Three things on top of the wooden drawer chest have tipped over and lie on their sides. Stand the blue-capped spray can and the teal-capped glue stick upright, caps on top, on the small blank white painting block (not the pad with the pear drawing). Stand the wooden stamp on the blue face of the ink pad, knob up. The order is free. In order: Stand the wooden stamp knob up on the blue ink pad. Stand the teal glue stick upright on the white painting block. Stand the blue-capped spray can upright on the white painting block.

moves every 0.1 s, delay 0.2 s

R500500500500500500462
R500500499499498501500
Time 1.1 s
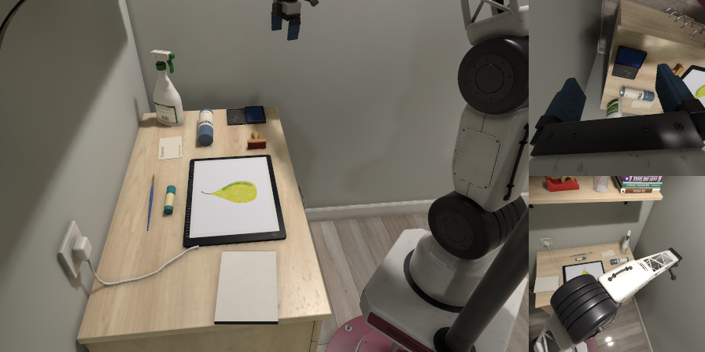C540 R520611574495600501550504413094e595501448

R499501498496494502500
R497505494494490503500
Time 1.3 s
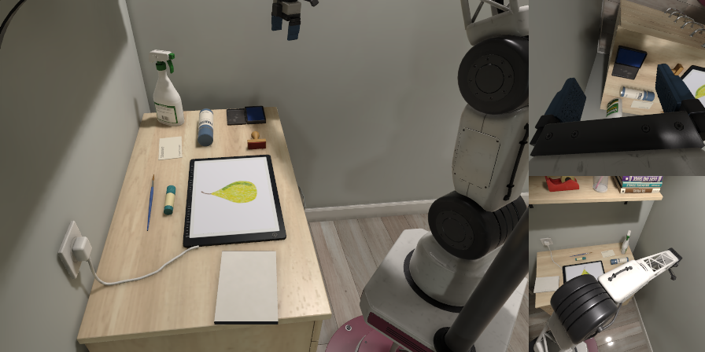C540 R520611574495600501550504414094e595501448

R494510488492487504500
R491516482490485504500
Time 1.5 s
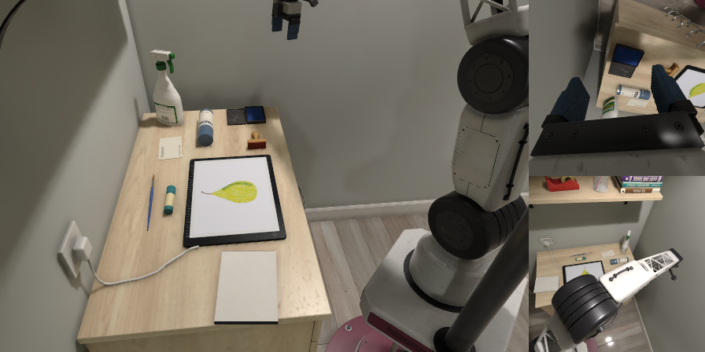C540 R520612573493600497555501416076e595501449

R489521478489485504500
R487525473490485504500
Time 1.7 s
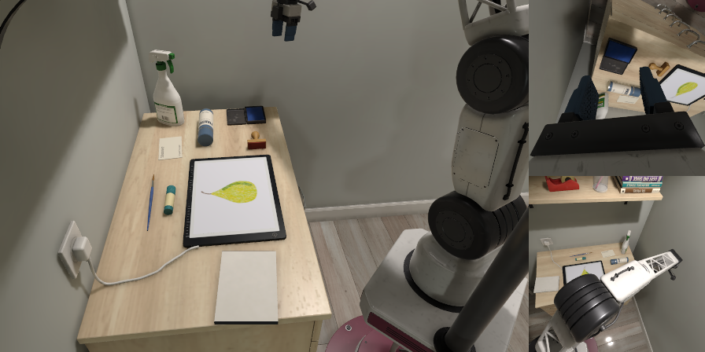C540 R519614570491599490563498423056e594502450

R485529470490485505500
R483533467490485505500
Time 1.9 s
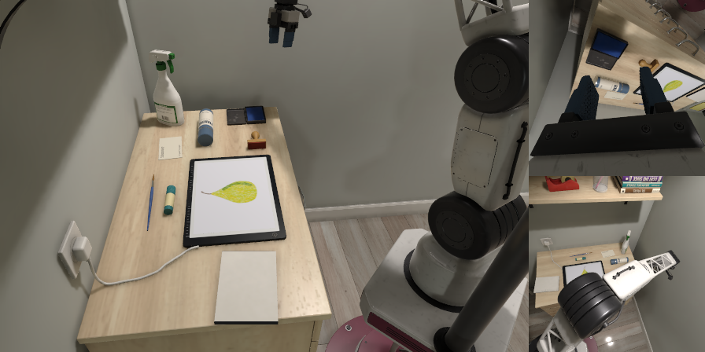C540 R516619565490598481572494431056e593503452

R483535464490485504500
R482534463490484504500
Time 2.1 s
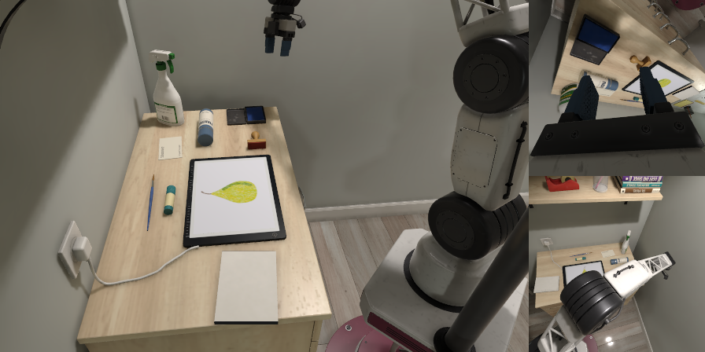C540 R513626558489596473579492440056e591504453

R482536463489485505500
R482537463489485505500
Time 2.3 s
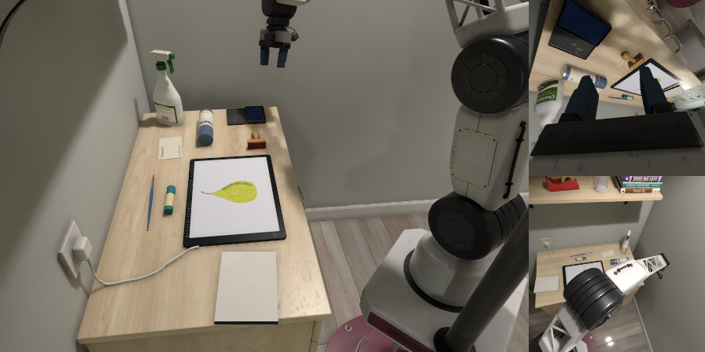C540 R509633550490593465586491450056e588506454

R483536464490485505500
R484534465490485504500
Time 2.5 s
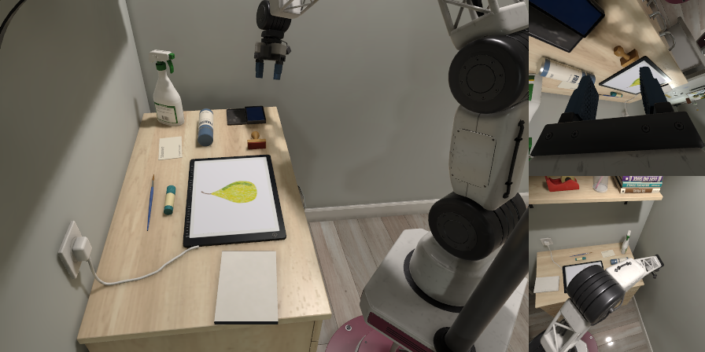C540 R505641542491590457591490461056e584508456

R486533467490485504500
R488531470490485505500
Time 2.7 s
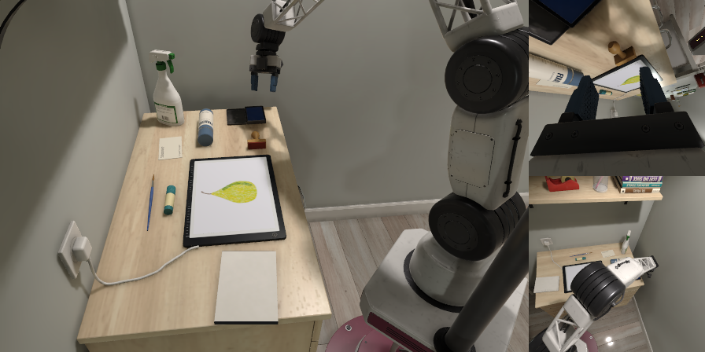C540 R502649534493586449596491472056e580511458

R490528474490485505500
R492522479490486504500
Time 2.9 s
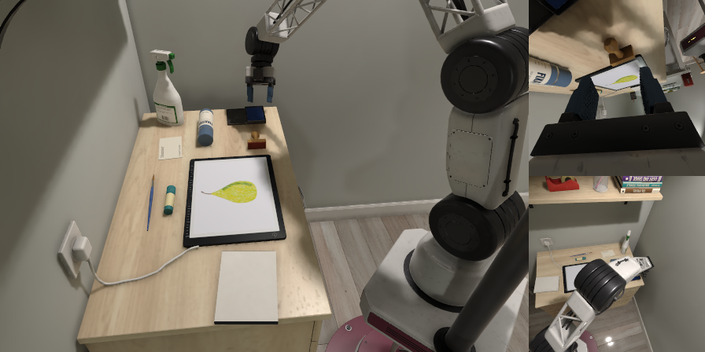C540 R499656527497582443598492484056e575514461

R495518485491487504500
R498512490493489503500
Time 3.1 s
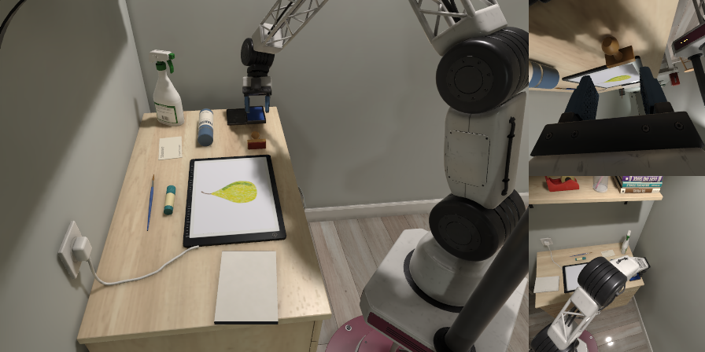C540 R497661522501577437600495495056e571517463

R499508494495492502500
R500504497497495502500
